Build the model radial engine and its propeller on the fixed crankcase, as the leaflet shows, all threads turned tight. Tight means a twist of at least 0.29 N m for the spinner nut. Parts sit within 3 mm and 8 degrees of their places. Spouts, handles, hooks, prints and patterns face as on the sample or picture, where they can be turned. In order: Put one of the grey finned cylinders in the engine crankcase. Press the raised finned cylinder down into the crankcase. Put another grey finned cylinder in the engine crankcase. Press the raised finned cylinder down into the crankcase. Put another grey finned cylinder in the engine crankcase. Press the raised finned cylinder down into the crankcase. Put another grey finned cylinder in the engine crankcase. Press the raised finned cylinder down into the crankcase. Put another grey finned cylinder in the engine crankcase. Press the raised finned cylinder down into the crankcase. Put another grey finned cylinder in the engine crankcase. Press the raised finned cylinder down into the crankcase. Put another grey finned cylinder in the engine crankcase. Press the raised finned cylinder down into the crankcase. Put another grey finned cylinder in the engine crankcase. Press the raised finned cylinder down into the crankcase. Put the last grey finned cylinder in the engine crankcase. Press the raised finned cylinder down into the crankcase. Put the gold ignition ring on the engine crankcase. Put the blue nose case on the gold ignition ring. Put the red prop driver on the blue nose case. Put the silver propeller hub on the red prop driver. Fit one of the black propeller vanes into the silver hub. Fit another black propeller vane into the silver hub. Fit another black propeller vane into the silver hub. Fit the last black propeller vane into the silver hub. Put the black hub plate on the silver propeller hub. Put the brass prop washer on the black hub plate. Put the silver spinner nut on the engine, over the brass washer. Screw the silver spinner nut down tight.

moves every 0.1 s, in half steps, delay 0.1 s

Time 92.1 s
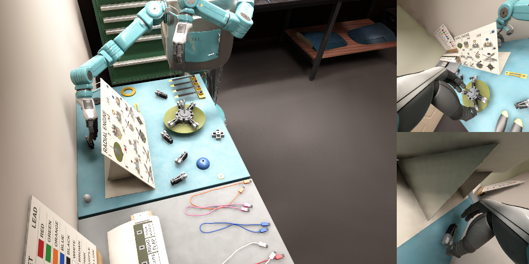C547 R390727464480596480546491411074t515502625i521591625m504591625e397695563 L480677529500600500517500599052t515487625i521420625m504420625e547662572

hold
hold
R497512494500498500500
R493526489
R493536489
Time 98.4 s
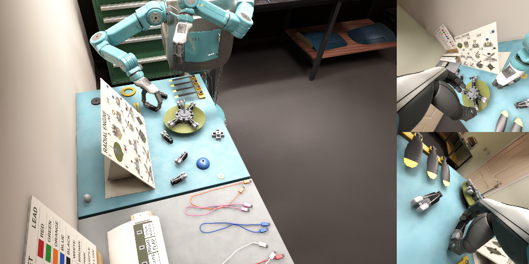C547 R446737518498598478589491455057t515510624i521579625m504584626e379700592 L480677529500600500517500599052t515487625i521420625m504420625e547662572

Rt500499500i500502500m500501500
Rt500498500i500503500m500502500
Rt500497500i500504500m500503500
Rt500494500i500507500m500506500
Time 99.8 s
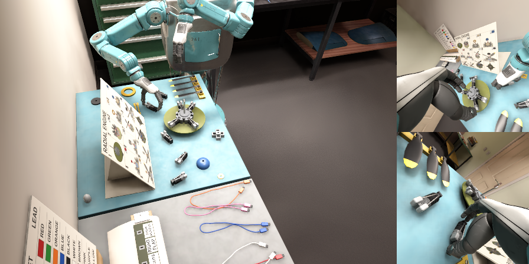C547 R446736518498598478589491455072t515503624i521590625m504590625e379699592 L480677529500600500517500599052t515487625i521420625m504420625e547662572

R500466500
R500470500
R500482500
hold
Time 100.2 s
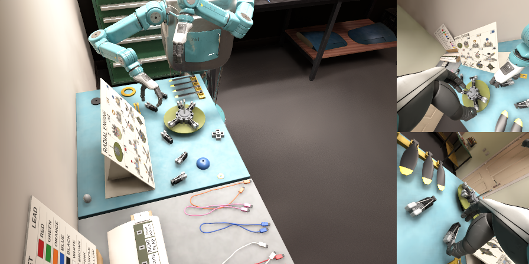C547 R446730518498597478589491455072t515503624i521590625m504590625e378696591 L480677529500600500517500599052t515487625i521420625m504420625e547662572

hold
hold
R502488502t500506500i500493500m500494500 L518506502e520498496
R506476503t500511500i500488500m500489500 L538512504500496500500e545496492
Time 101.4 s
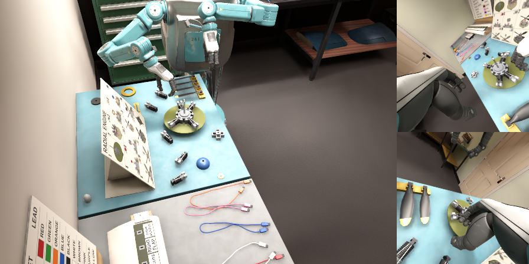C547 R466714518500600499586500449037t515521624i521572625m504573625e394700569 L515689532500600500466500594052t515487625i521420625m504420625e575651574

R518490498502500500500t500498500i500503500 L564522506502480500500e544476520
L544514504
L522506502
L506502501500500500500
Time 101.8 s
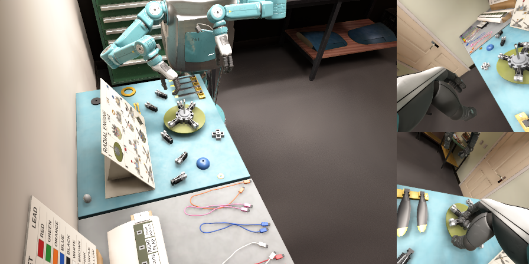C547 R469713518499600500586501448035t515522624i521572625m504572625e398701565 L527693534500600500455500589052t515487625i521420625m504420625e585645579

hold
hold
L500500500
R500496500 L500496500
R500484502e498484504 L500484500e498508498
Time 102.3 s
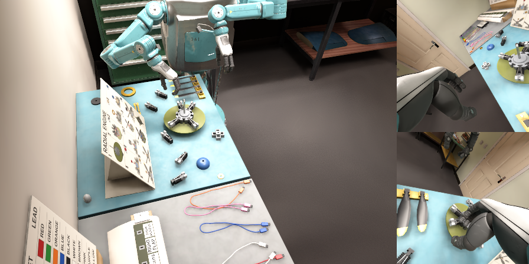C547 R469713518500600500586500448036t515521624i521573625m504572625e398701565 L527693534500600500455500589052t515487625i521420625m504420625e586646579

R500468502e499466508 L500468502e498508498
R500454502498500500500e501454510 L500456504498500500500e496500502
R500448502e503450508 L500448502e492492503
R500444500e504448504 L500444500e489486505
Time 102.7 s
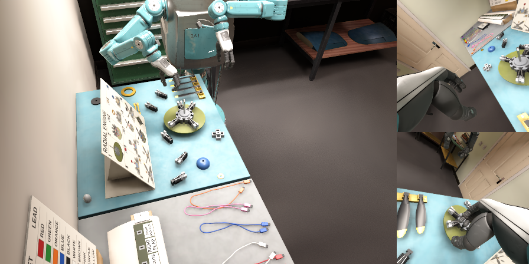C547 R469706518500600500586500448036t515521624i521573625m504572625e398694566 L527686534500600500455500589052t515487625i521420625m504420625e586646579

R500450498e504452504 L500450500e491482507
R500458500e503456506 L500458500e491480507
R500462500e503458508 L500462500e491480507
R500460500e503456508 L500460500e491480507
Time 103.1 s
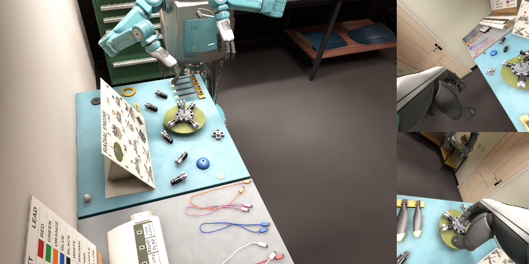C547 R469695518500600499586500448036t515521624i521573625m504572625e399684567 L527676534500600499455500589052t515487625i521420625m504420625e584642580

R500458500e503454506 L500458498e489480507
R500460500e503456506 L500460498e489482507
R500460498e505458507 L500462498e489486505
R500466498e505460509 L500468498e487492505
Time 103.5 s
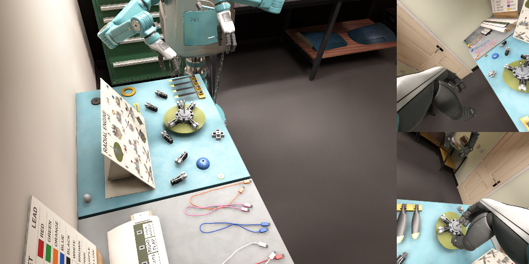C547 R469687518500600499586500448036t515521624i521573625m504572625e400674569 L527667534500600499455500589052t515487625i521420625m504420625e582638582

R500478498e503468508 L500478498e487502505
R500494500 L500494500502500500500e490516501
R500502500502500500500 Le496516500
hold
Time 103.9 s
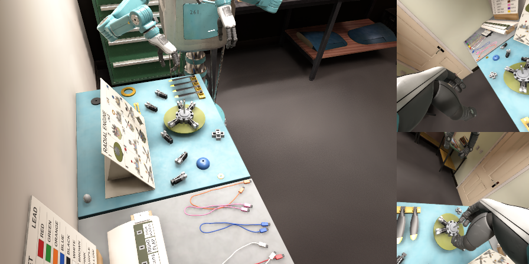C547 R469682518500600499586500448036t515521624i521573625m504572625e401668570 L527662534500600500455500589052t515487625i521420625m504420625e580639583

hold
hold
hold
B501503497
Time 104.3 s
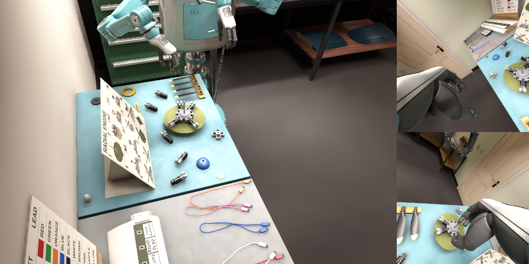C547 R469682518500600500586500448036t515521624i521573625m504572625e401668570 L527662534500600500455500589052t515487625i521420625m504420625e579639583

B503509490
B506518481
B510526472
B513534463
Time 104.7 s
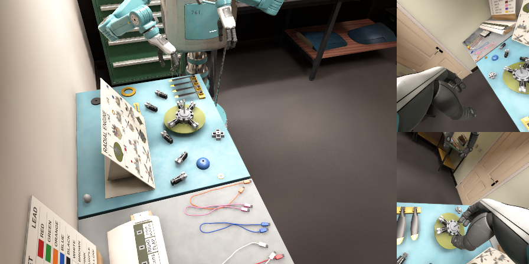C547 R468682519500600500584500446036t515521624i521573625m504572625e402668573 L527662532500600500457500591052t515487625i521420625m504420625e581639580

B516541455
B519548448
B521553443
L502500498 B523556438
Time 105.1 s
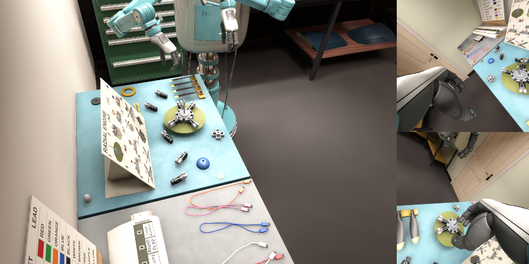C547 R469682521500600500576500435036t515521624i521573625m504572625e411668583 L530662527500600500470500595052t515487625i521420625m504420625e589639566

B524559434
B525561432
B526562432
B526562432
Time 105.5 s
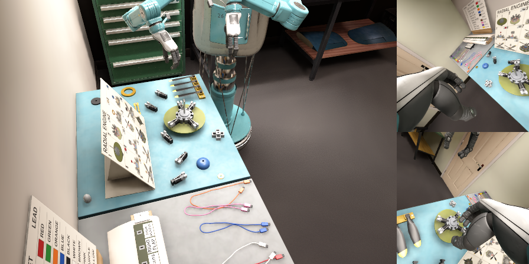C547 R471682524500600500561500421036t515521624i521573625m504572625e426668597 L531662518500600500490500599052t515487625i521420625m504420625e597639545

B525560434
B523556437
B521552442
B519548447
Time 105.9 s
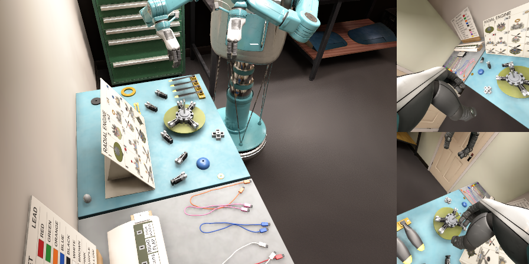C547 R474682527500600500543500410036t515521624i521573625m504572625e445668608 L531662508500600500511500599052t515487625i521420625m504420625e601639521

B517542454
B514535461
B510528470
B507520479
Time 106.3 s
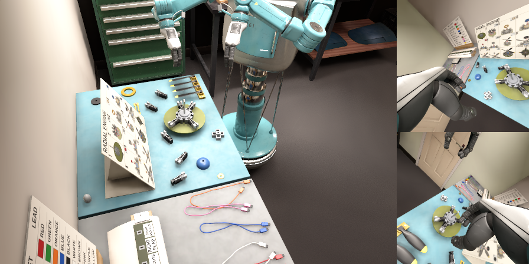C547 R475682528500600500530500405036t515521624i521573625m504572625e459668613 L530662501500600500525500597052t515487625i521420625m504420625e601639504

B504511488
B502504494
B504505492
B511511482
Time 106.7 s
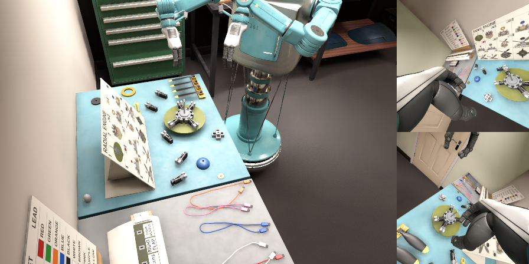C547 R476682529500600500525500403036t515521624i521573625m504572625e463668614 L529662499500600500530500596052t515487625i521420625m504420625e600639498

B518519469
L501502492500500500500 B524526459
B530531450
B535536441
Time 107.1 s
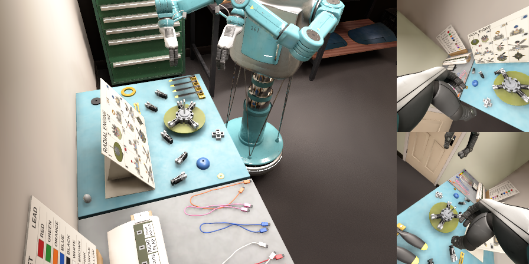C547 R472682529500600500517500401036t515521624i521573625m504572625e467668615 L522662495500600500538500593052t515487625i521420625m504420625e594639488

B539539434
B543542430
B545544427
B546545425
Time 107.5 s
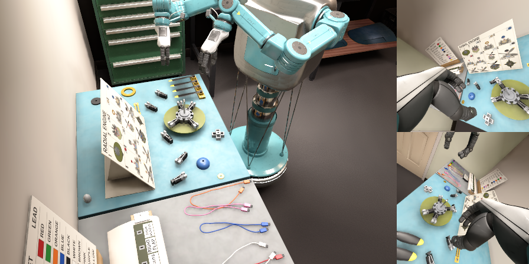C547 R465682531500600500497500400036t515521624i521573625m504572625e476668616 L507662487500600500555500583052t515487625i521420625m504420625e575639466

B546544424
B545543426
B542541429
L500500502 B539539434
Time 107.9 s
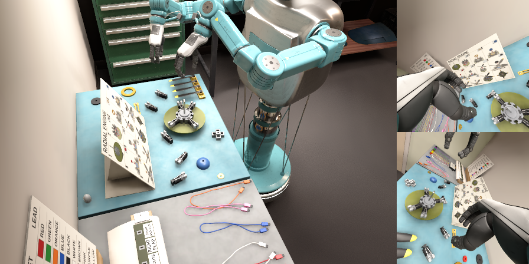C547 R456682534500600500474500404036t515521624i521573625m504572625e487668614 L487662482500600500573500568052t515487625i521420625m504420625e548639446

B535535441
R500500500 B530531449
B525525458
B519519468
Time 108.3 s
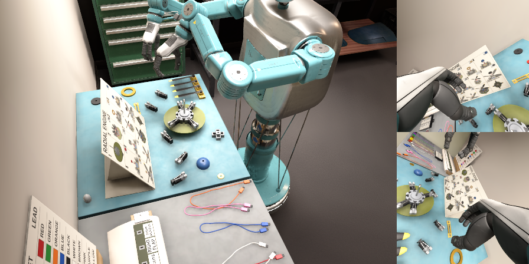C547 R450682539500600500456500410036t515521624i521573625m504572625e496668612 L470662482500600500585500553052t515487625i521420625m504420625e524639435

B512513479
B505506491
hold
hold
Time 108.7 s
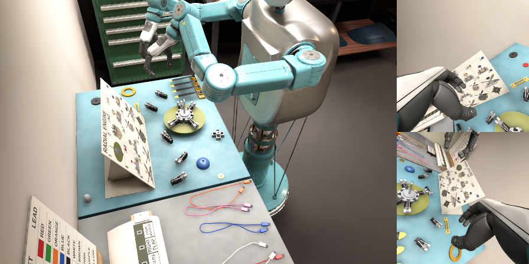C547 R447682541500600500450500413036t515521624i521573625m504572625e498668610 L464662482500600500588500547052t515487625i521420625m504420625e514639432

hold
hold
hold
hold
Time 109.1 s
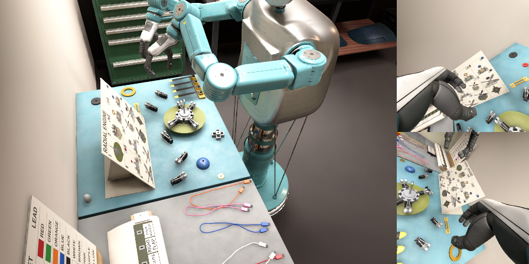C547 R448682541500600500450500413036t515521624i521573625m504572625e498668610 L465662483500600500588500547052t515487625i521420625m504420625e515639432

R501514492
R500532480
R499554466500502500500
R498572458
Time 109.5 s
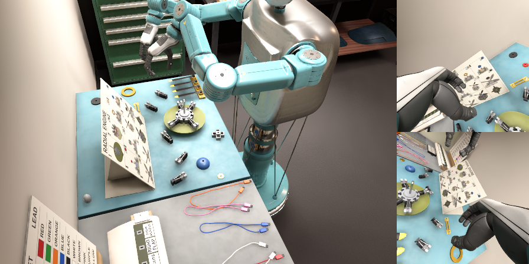C547 R448685539500600500450500413036t515521624i521573625m504572625e498670609 L465662483500600500588500547052t515487625i521420625m504420625e515639432

R499586450500504500500
R499594446500506500500
R497598443500508502500
R499596444498506502500
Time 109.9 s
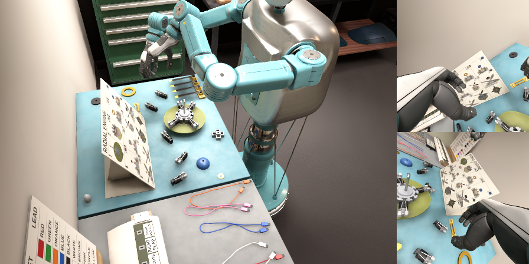C547 R447703529501600501448501415036t515521624i521573625m504572625e499678603 L465662483500600500588500547052t515487625i521420625m504420625e515639432

R499590452498504502500
R500580460500504502500
R501560472
R500538484
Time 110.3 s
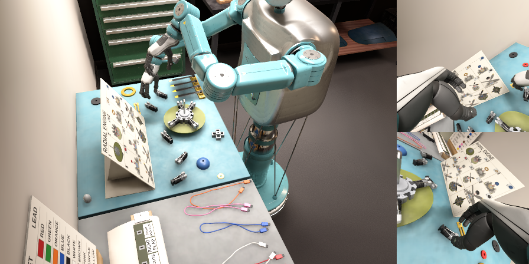C547 R447722518500600500444500417036t515521624i521573625m504572625e502687595 L464662483500600500588500547052t515487625i521420625m504420625e515639432

R499520494
hold
hold
hold
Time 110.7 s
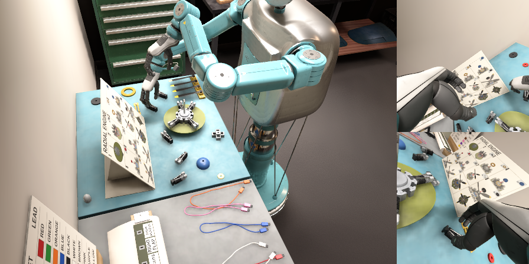C547 R447727516500600500444500417036t515521624i521573625m504572625e503689593 L465662483500600500588500547052t515487625i521420625m504420625e515639432

R500514500500498500500
R500528498
R500538498500498498500
R500540498
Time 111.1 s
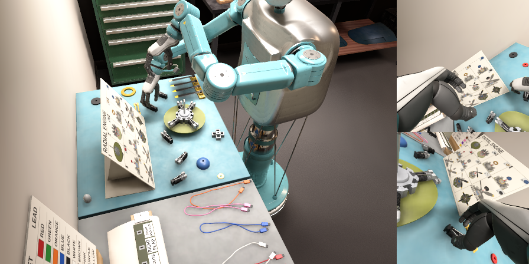C547 R447731516500600500445500417036t515521624i521573625m504572625e504690593 L465662483500600500588500547052t515487625i521420625m504420625e515639432

R500536500
R500528500
R500514500
hold
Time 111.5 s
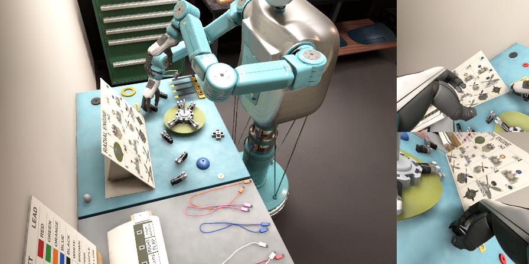C547 R447738516501600500445500416036t515521624i521573625m504572625e505691591 L465662483500600500588500547052t515487625i521420625m504420625e515639432

hold
Rt500502500i500499500m500498500
Rt500504500i500497500m500496500
hold
Rt500504500i500497500m500496500
Ri500497500m500496500
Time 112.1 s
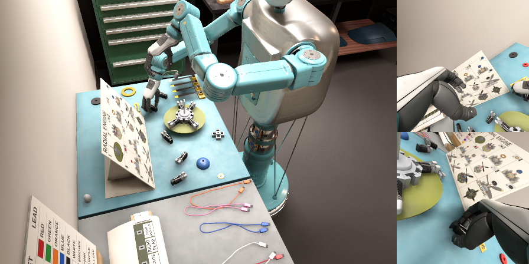C547 R447738516500600500445500416030t515525624i521570625m504568625e505692591 L465662483500600500588500547052t515487625i521420625m504420625e515639432

Rt500503500i500497500m500496500
Rt500503500i500497500m500496500
Rt500503500i500497500m500496500
Rt500498500i500497500m500501500
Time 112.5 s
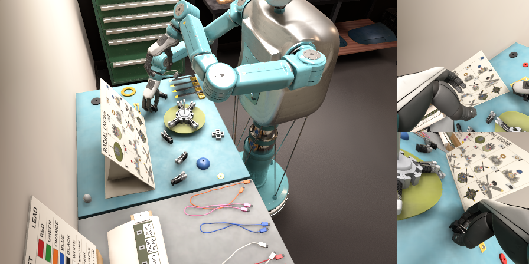C547 R447738516500600500445500416023t516528624i521566625m504564625e505692591 L465662483500600500588500547052t515487625i521420625m504420625e515639432

Ri500497500
Ri500497500
Ri500497500
Ri500496500
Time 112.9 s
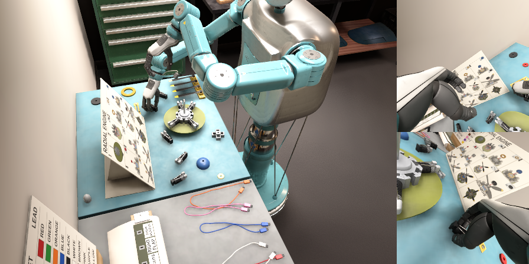C547 R447738516500600500445500416024t515525624i521563625m504565625e505692591 L465662483500600500588500547052t515487625i521420625m504420625e515639432

Ri500501500
Rt501510498i500496498m500497499
Rt502520495i499490496m500494498
R500498500t502526491i499485494m500492497
